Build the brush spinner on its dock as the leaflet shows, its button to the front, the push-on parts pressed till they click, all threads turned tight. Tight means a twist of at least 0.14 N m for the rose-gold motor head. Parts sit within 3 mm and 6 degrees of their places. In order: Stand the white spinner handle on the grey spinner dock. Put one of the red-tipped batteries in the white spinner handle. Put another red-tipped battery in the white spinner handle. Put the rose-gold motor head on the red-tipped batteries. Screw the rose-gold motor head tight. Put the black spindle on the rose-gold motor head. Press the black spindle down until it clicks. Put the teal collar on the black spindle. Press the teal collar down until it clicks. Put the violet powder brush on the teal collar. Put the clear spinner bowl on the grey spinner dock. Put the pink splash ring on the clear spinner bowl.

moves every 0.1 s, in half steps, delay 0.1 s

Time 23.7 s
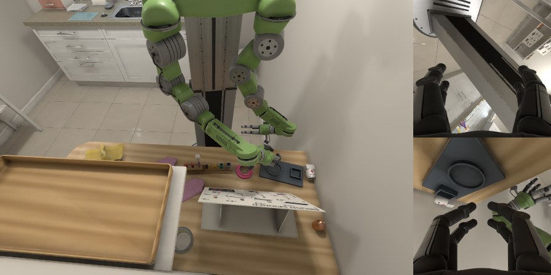C554 R573702368564567537444507583019t518482646i518518647m482518646r482482646e481649398 L562747444423550539436435458126t518574647i518426647m482426647r482574647e555664432

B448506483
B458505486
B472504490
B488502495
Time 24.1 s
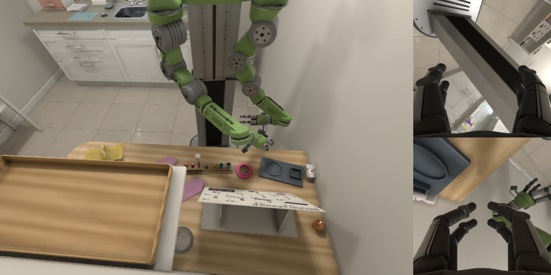C554 R570702387566568533448508585019t518482646i518518647m482518646r482482646e479649421 L562747463425551542435435461126t518574647i518426647m482426647r482574647e555664451

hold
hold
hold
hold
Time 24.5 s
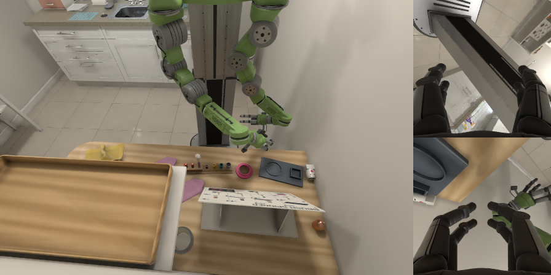C554 R570702386566567534449507586019t518482646i518518647m482518646r482482646e479649424 L563747462425550543434435461126t518574647i518426647m482426647r482574647e555664454

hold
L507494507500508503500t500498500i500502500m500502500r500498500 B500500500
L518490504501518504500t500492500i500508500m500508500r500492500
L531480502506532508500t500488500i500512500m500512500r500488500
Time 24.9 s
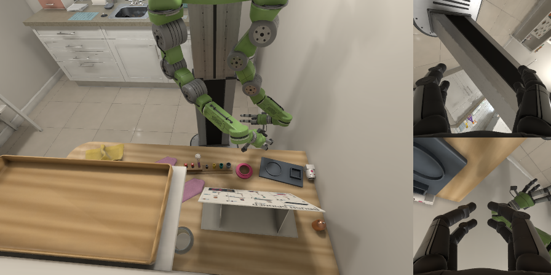C554 R570702387566567533449508586019t518482646i518518647m482518646r482482646e479649424 L564746463426549546434435464126t518573647i518428647m482428647r482572647e556664454

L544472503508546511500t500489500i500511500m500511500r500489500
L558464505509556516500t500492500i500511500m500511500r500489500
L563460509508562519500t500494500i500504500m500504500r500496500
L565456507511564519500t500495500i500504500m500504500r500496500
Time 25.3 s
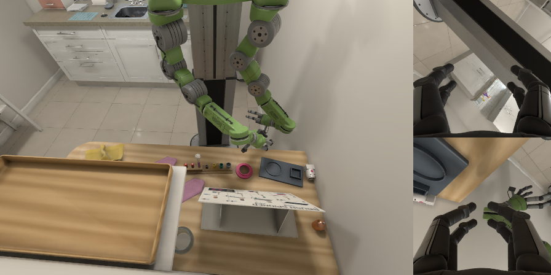C554 R570702386566567534449507586019t518482646i518518647m482518646r482482646e479649424 L575740465443540571431430484101t518559647i518442647m482442647r482558647e563661449

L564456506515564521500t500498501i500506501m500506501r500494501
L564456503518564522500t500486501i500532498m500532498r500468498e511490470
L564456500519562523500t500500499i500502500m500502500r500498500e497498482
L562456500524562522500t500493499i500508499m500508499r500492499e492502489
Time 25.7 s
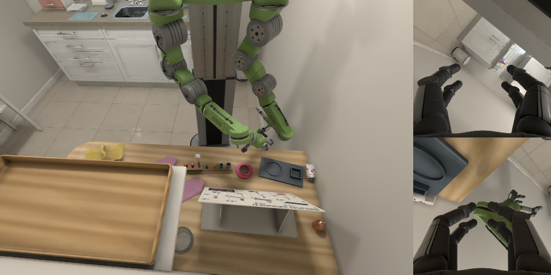C554 R570702387566567534449507586019t518482646i518518647m482518646r482482646e479649424 L590731466477524594441420506074t518549648i518459647m482459647r482541647e568657443

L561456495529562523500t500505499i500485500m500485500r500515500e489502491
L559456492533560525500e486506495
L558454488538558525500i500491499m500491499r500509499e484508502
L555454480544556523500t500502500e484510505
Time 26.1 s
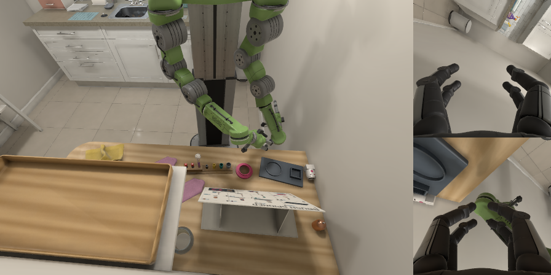C554 R570702387566567534449507586019t518482646i518518647m482518646r482482646e479649424 L604721465518503598461409510088t518553647i518448647m482448647r482552647e565658441

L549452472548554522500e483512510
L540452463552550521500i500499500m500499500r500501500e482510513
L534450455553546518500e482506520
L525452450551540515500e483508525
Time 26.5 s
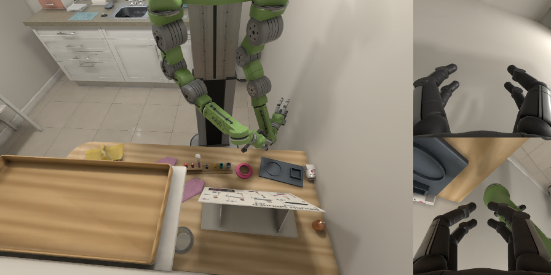C554 R570702387566567534449507586019t518482646i518518647m482518646r482482646e479649424 L615710457554477581477403489092t518554647i518446646m482446646r482554646e562659443

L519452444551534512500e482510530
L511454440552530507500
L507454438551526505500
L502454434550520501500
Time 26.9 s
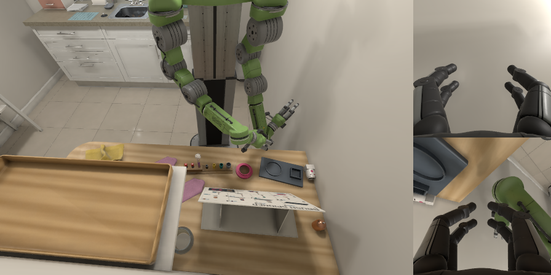C554 R570702387566567534449507586019t518482646i518518647m482518646r482482646e479649424 L620700444573458553479411459092t518554647i518446647m482446647r482554647e558661448

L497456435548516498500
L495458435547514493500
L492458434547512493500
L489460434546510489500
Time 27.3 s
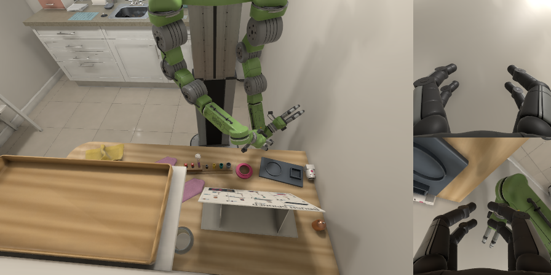C554 R570702387566567534449507586019t518482646i518518647m482518646r482482646e479649424 L620690429577443528472430434092t518554647i518446647m482446647r482554647e558660448

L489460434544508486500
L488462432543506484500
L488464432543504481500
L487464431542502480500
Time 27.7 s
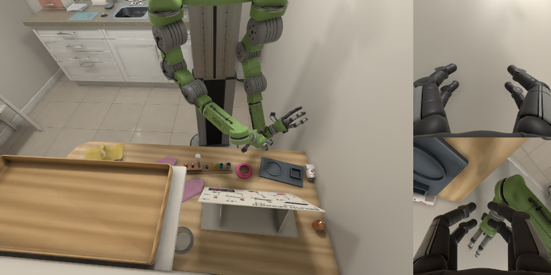C554 R570702387566567534449507586019t518482646i518518647m482518646r482482646e479649424 L618682413572431503463458417092t518554647i518446647m482446647r482554647e557660449

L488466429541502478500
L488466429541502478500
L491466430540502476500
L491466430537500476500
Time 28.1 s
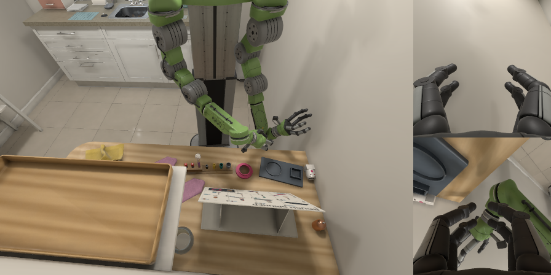C554 R570702387566567534449507586019t518482646i518518647m482518646r482482646e479649424 L615675397561423481459490409092t518554647i518446647m482446647r482554647e558660448

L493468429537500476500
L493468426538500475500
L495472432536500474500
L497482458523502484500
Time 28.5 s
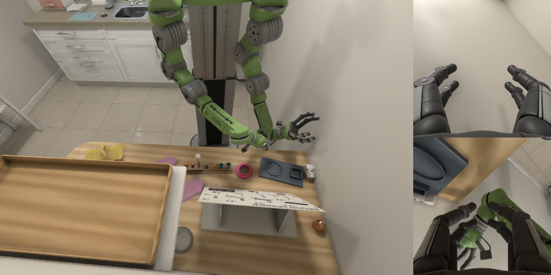C554 R570702387566567534449507586019t518482646i518518647m482518646r482482646e479649424 L614668381546421460461522411092t518554647i518446647m482446647r482554647e560657447

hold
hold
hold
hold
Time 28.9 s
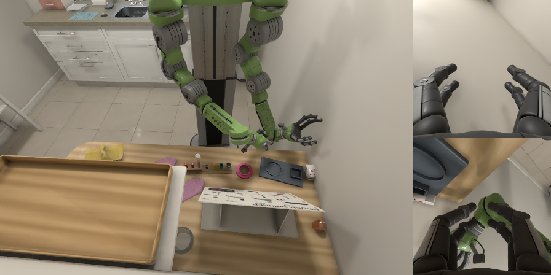C554 R570702387566567534449507586019t518482646i518518647m482518646r482482646e479649424 L614667377542422454461530413092t518554647i518446647m482446647r482554647e560656446

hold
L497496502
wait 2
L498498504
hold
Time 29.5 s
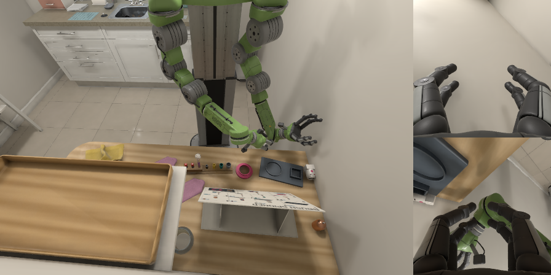C554 R570702387566567534449507586019t518482646i518518647m482518646r482482646e479649424 L613666377543422454461530413092t518554647i518446647m482446647r482554647e560656447

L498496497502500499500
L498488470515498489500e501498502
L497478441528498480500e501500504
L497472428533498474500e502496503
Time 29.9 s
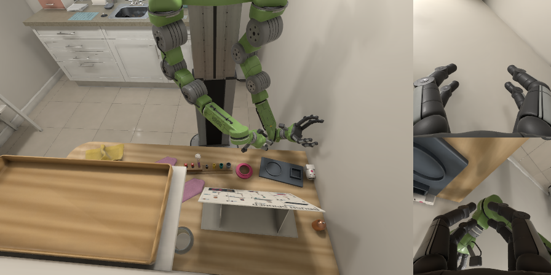C554 R570702387566567534449507586019t518482646i518518647m482518646r482482646e479649424 L613665372539423449463538415092t518554647i518446647m482446647r482554647e560655447

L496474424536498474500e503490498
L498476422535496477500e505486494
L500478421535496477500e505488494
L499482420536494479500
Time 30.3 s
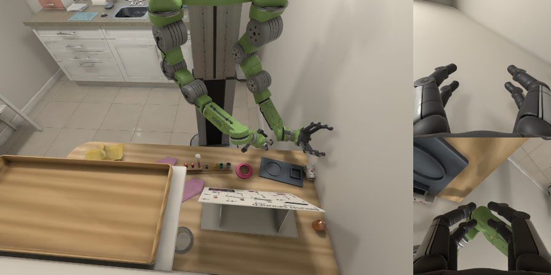C554 R570702387566567534449507586019t518482646i518518647m482518646r482482646e479649424 L613660355528432432474563427092t518554647i518446647m482446647r482554647e561654446

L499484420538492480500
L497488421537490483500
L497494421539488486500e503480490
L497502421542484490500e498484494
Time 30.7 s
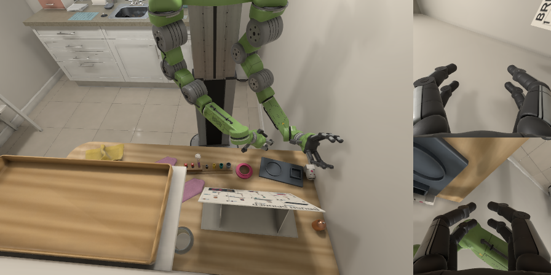C554 R570702387566567534449507586019t518482646i518518647m482518646r482482646e479649424 L613658338524448418488582444092t518554647i518446647m482446647r482554647e562650444

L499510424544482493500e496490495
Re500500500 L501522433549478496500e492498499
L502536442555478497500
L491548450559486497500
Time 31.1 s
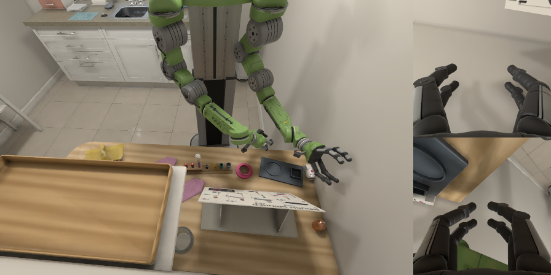C554 R570702387566567534449507586019t518482646i518518647m482518646r482482646e479649424 L615663322535475410498596473092t518554647i518446647m482446647r482554647e561648442

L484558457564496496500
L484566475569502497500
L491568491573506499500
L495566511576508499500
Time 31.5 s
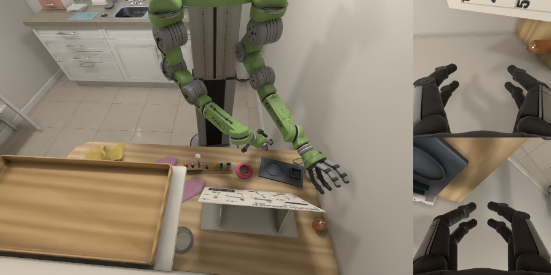C554 R570702387566567534449507586019t518482646i518518647m482518646r482482646e479649424 L613677314537517409502598519092t518554647i518446647m482446647r482554647e561643440

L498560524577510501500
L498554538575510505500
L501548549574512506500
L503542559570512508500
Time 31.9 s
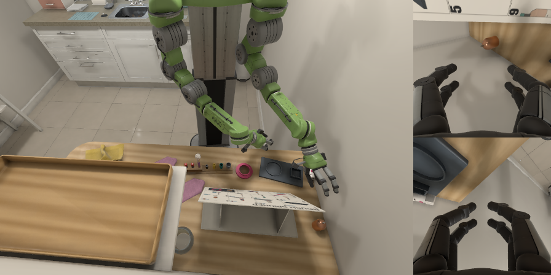C554 R570702387566567534449507586019t518482646i518518647m482518646r482482646e479649424 L612691320531562428503575566092t518554647i518446647m482446647r482554647e563640436

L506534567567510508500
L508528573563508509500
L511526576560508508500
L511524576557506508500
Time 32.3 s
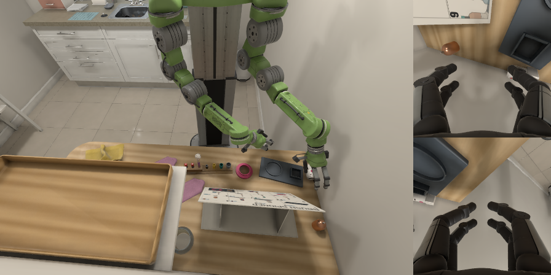C554 R570702387566567534449507586019t518482646i518518647m482518646r482482646e479649424 L614699334522590462506538592092t518554647i518446647m482446647r482554647e567635429

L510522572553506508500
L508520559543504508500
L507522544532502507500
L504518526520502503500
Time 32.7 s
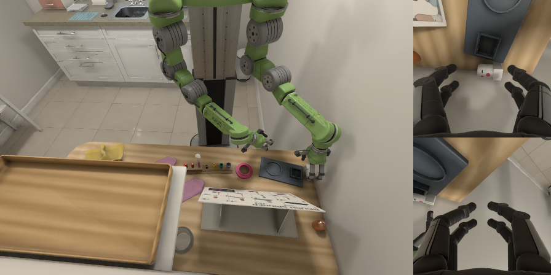C554 R570702387566567534449507586019t518482646i518518647m482518646r482482646e479649424 L615704348515599493509506599092t518554647i518446647m482446647r482554647e571631422

L499514513
hold
hold
hold
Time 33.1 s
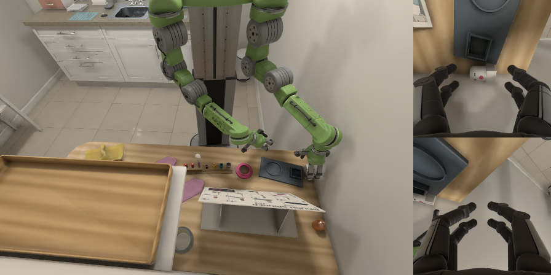C554 R570702387566567534449507586019t518482646i518518647m482518646r482482646e479649424 L616707351514599499510500600092t518554647i518446647m482446647r482554647e573631420

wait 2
L501504502
Re502498499 L504508502500498500500e505512496
Re502496499 L510514503e506522495
L512520503500496500500
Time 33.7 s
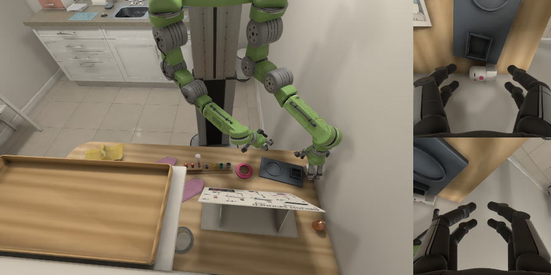C554 R570702387566567534449507586019t518482646i518518647m482518646r482482646e479649424 L616708351514599499509500600092t518554647i518446647m482446647r482554647e573632419

L511524502
L510526503
L507528503
L502528503499498498500
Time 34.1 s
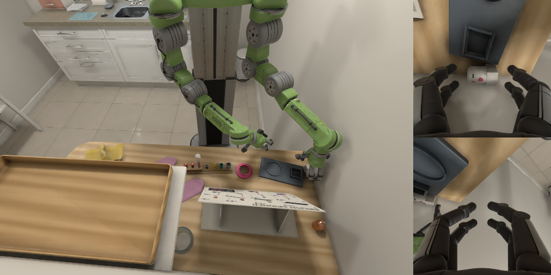C554 R570702387566567534449507586019t518482646i518518647m482518646r482482646e479649424 L619713351513599499507500600092t518554647i518446647m482446647r482554647e575635418

L500526503
L497524502
L497518502
L498510501
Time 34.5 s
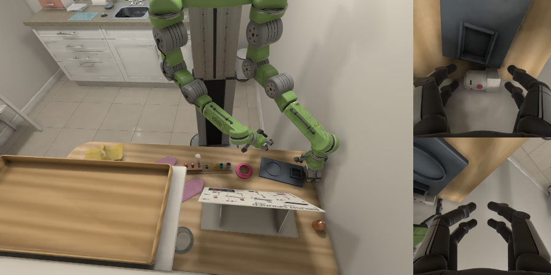C554 R570702387566567534449507586019t518482646i518518647m482518646r482482646e479649424 L620719351514599499506500600092t518554647i518446647m482446647r482554647e575638418

L498504501
hold
hold
hold
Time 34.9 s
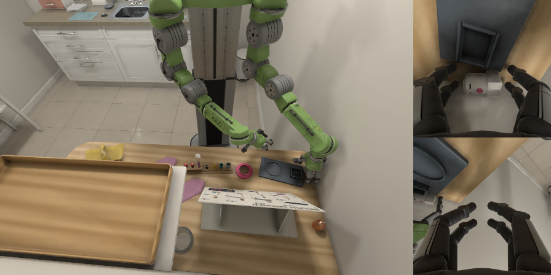C554 R570702387566567534449507586019t518482646i518518647m482518646r482482646e479649424 L620721351514599499506500600092t518554647i518446647m482446647r482554647e575639417

Lt500494500i500506500m500506500r500494500
Lt500488500i500511500m500511500r500489500
Lt500489500i500512500m500512500r500488500
Lt500493500i500511500m500511500r500489500
Lt500497500i500505500m500505500r500495500
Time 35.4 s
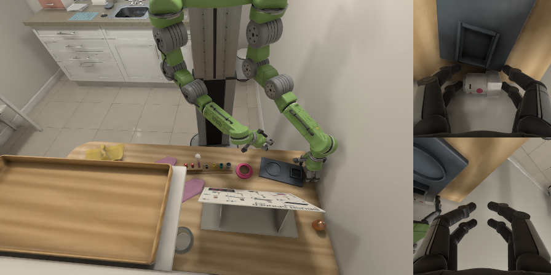C554 R570702387566567534449507586019t518482646i518518647m482518646r482482646e479649424 L620721351514599499506500600070t518543647i518456647m482456647r482544647e575639417

Lt500497500i500504500m500501500r500499500
Lt500506500i500503500m500504500r500496500
Lt500501500i500511499m500512499r500488499
Lt500493499i500518497m500521497r500479497
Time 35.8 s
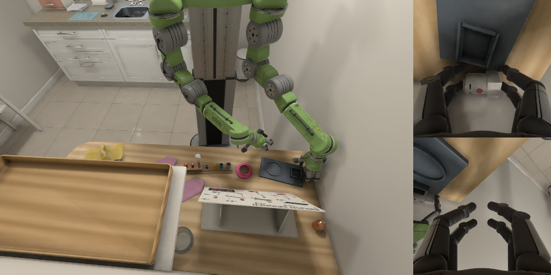C554 R570702387566567534449507586019t518482646i518518647m482518646r482482646e479649424 L620721351514599499506500600066t518544647i518462647m482458647r482542647e575639417

Lt500486498i500522495m500526495r500474495
hold
Lt500499500i500491501m500502500r500498500
Lm500503500r500497500
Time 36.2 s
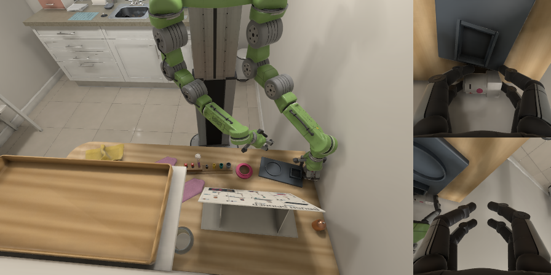C554 R570702387566567534449507586019t518482646i518518647m482518646r482482646e479649424 L620721351514599499506500600039t518536646i518481643m482460647r482540647e575639417

Li500483503
Li500491501m500505500r500495500
Li500497500m500506500
Li500499500r500494500
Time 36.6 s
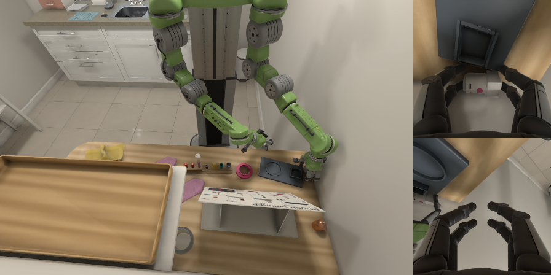C554 R570702387566567534449507586019t518482646i518518647m482518646r482482646e479649424 L620721351514599499506500600060t518538646i518462647m482459647r482541647e575639417

Lt500499500i500501500m500502500r500498500
Lt500495499i500508499m500508499r500492499
Lt500489498i500516497m500517497r500483497
Lt500484497i500523495m500526495r500474495
Li500519495r500474495
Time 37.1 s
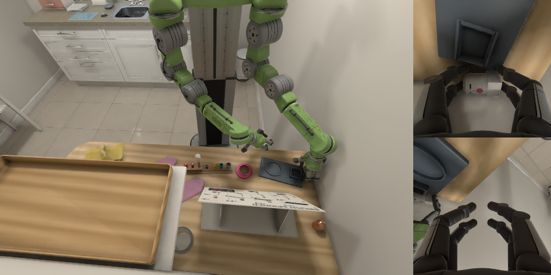C554 R570702387566567534449507586019t518482646i518518647m482518646r482482646e479649424 L620721351514599499506500600043t518530645i518471645m482460646r482541646e575639417

Lt500507502i500491502m500507500r500493500
Lm500508500r500492500
Li500484504m500509500r500491500
Lm500511499r500489499
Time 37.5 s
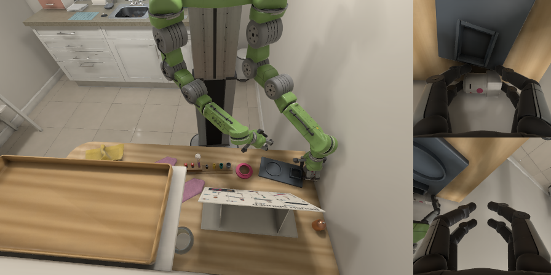C554 R570702387566567534449507586019t518482646i518518647m482518646r482482646e479649424 L620721351514599499506500600045t518532646i518471646m482459647r482541647e575639417

L498498501t500499500i500501500m500506499r500494499
Lt500491498i500511498m500513498r500487498
L498496501t500485497i500520495m500521496r500479496
L498492501t500485496i500521494m500525495r500474495
Re502498499 L498484501t500509502i500487503m500508500r500492500e500508503
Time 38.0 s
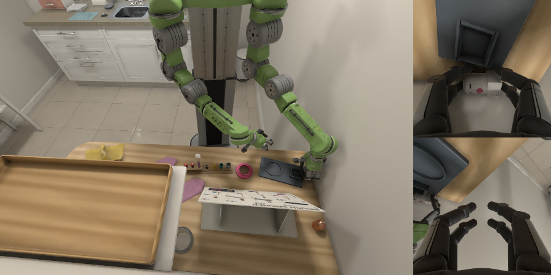C554 R570702387566567534449507586019t518482646i518518647m482518646r482482646e479649424 L620721351514599499506500600031t518525645i518479644m482460647r482541647e575639417

L497480502i500480505m500509500r500491500e498508504
Li500481504m500510500r500490500e498504501
Lm500512499r500488499
L498498501m500513499r500487499
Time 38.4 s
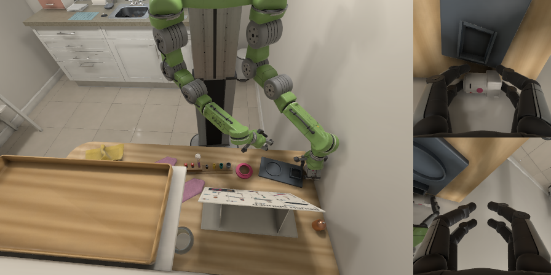C554 R570702387566567534449507586019t518482646i518518647m482518646r482482646e479649424 L619718351514599499507500600048t518533647i518469647m482459647r482541647e575639418

Lm500514499r500485499
Lm500515498r500484498
L498498504m500517498r500483498
Lm500518497r500482497
